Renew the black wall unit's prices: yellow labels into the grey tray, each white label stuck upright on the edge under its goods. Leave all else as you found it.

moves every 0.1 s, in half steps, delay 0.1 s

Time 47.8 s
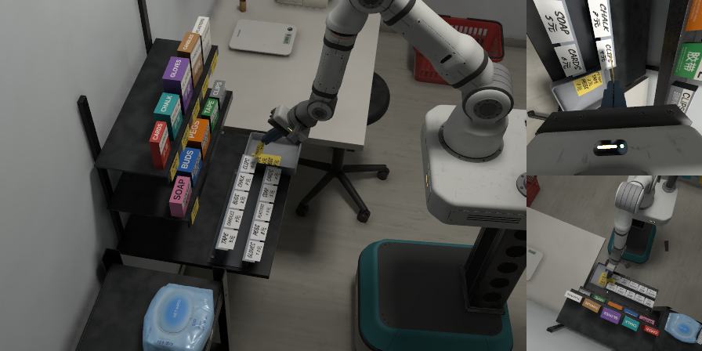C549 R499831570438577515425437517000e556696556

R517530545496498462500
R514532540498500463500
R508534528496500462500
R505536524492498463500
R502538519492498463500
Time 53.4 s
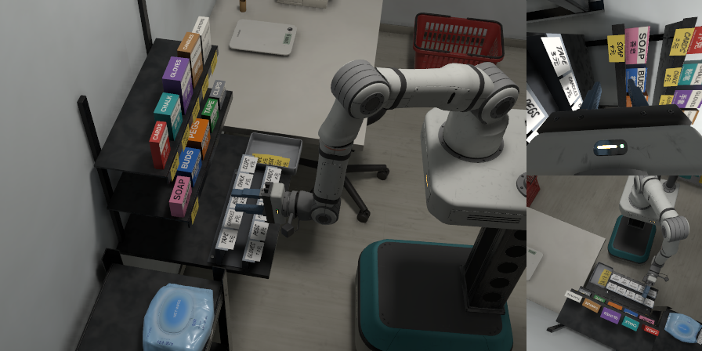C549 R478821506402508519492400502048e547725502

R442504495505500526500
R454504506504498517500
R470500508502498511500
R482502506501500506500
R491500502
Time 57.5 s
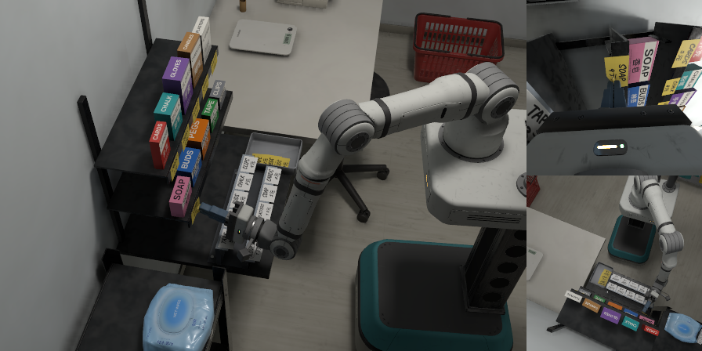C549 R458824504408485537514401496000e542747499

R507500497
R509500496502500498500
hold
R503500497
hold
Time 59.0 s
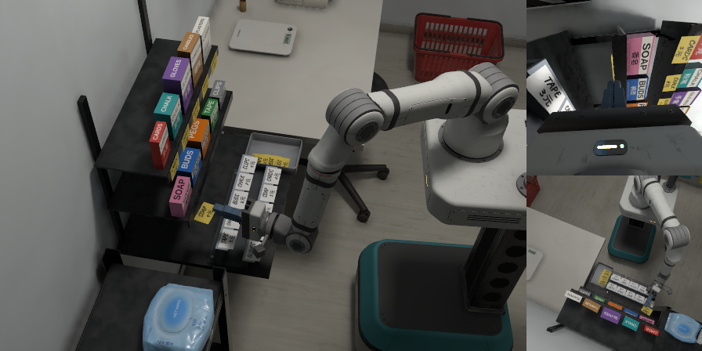C549 R468824504406502535498400501000e546737497

R541502575488496462500
R540504587488494462500
R538506598490494463500
R536508606492494463500
R534508608491494465500
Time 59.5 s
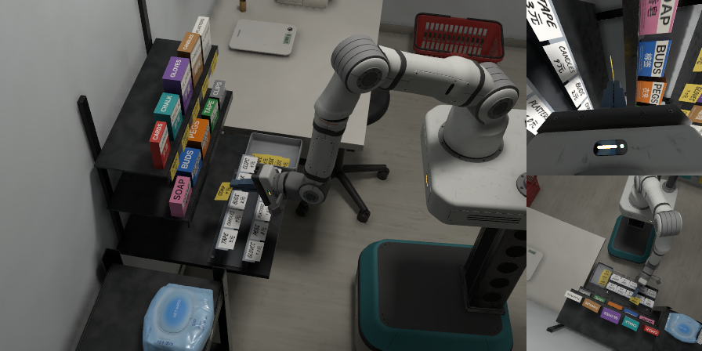C549 R478825526411536529465407509000e548715513

R531508609491494467500
R529510611491494467500
R526512612493494468500
R527514610493494468500
R525518608492494463500
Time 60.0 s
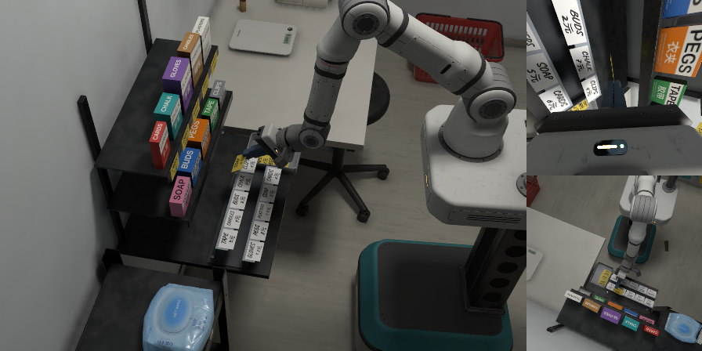C549 R486828555425563520439422513000e551702541

R522522605492496461500
R520526597494498462500
R518532586495500460500
R513538572495500460500
R507540561496500462500
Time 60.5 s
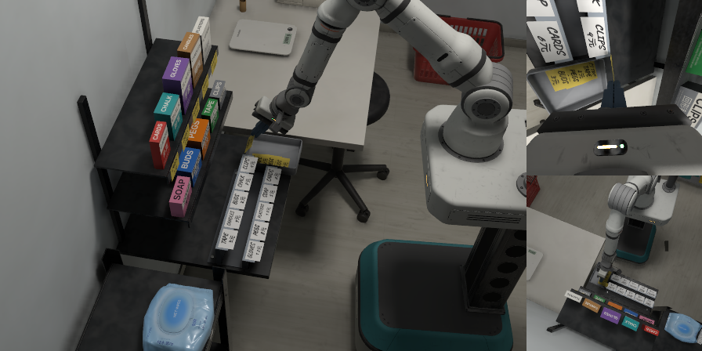C549 R491835580450586513416449516000e555699562

R503540542495502466500
R502536529494502470500
R501534523493502474500
R499530516492502480500
R496524507493502486500
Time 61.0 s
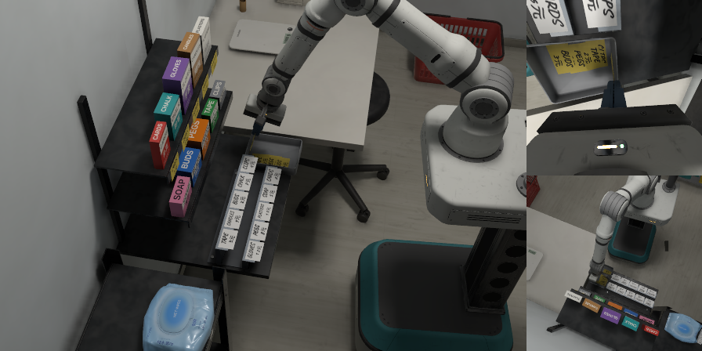C549 R492845589476597508405474519000e551707570

R498516502496502491500
hold
R500502498498500498500
R500500500
hold
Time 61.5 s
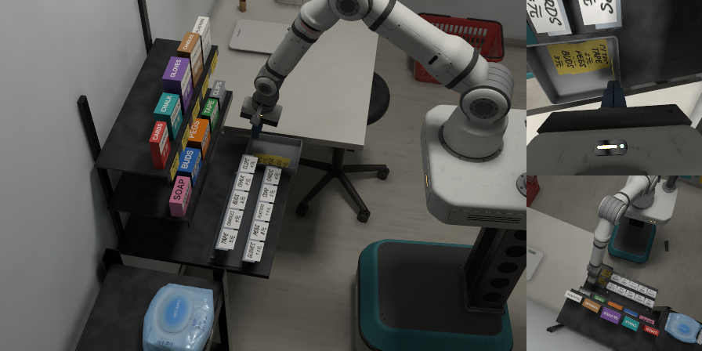C549 R491848589482598505404481520000e549712571

hold
R504522499
R509542498500500498500
R521542497498500491500
R534528493495500487500
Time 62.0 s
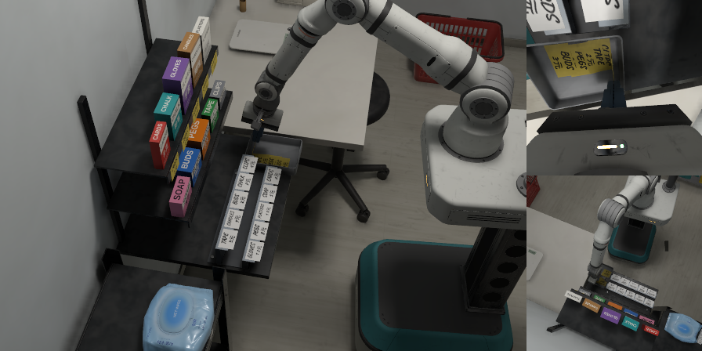C549 R492853589483598505404482520000e547715572

R541520493495500485500
R539522492496500481500
R526522493495500476500
R515522497495500474500
R506524499496500481500
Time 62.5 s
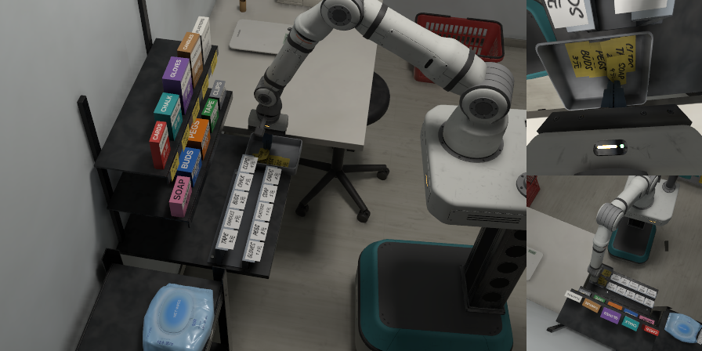C549 R501859588500600500402500521000e545720573

R502522500496500489522
R504514499
R507512497500500498500
R509508498
R511502496
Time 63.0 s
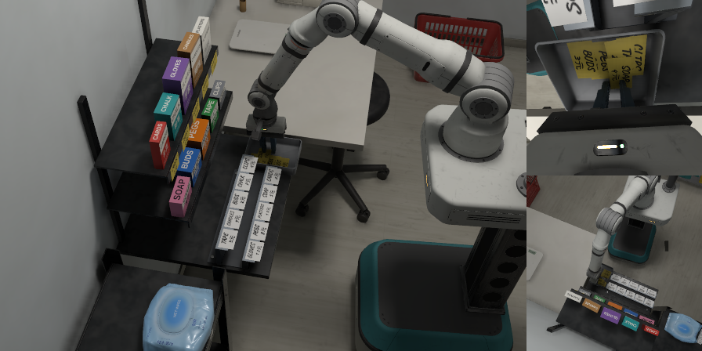C549 R502863587508600499402508520022e543725573

R511502498
hold
hold
R502490500502500511500
R502476500505500524500
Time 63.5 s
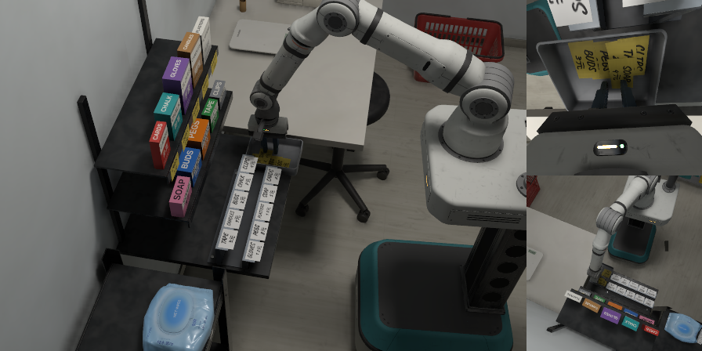C549 R503863587507600499402507520022e543725573

R500458500509500533500
R500448500511500533508
R500442498511500533500
R500440498511500535512
R502436500513500536500
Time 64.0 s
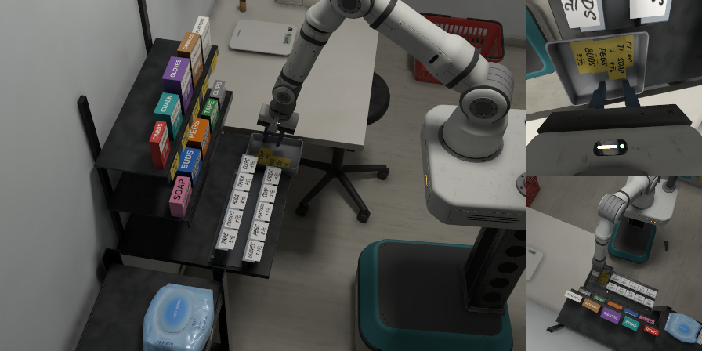C549 R503851587479597508405478520034e550710572

R500434502513500536504
R497434505509498535500
R493434505504496536504
R490432506502496537500
R489432506502496537500
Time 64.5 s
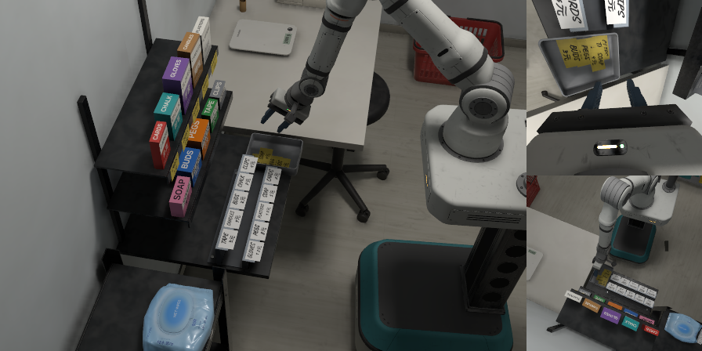C549 R503834588449585514417447516045e559697570

R484430507502496537500
R482428508504498538503
R479426510504500538500
R479426512506500536500
R477426513506500536500
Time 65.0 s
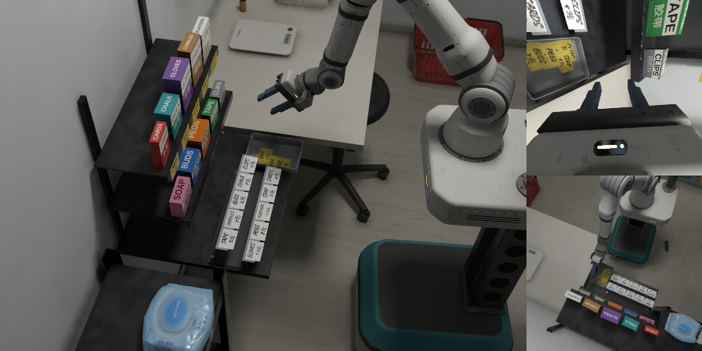C549 R498815590423562515439422512048e567690571

R475426513506500538500
R473426512508500539500
R473426512508500539500
R471428512508498537500
R471432512506498536500
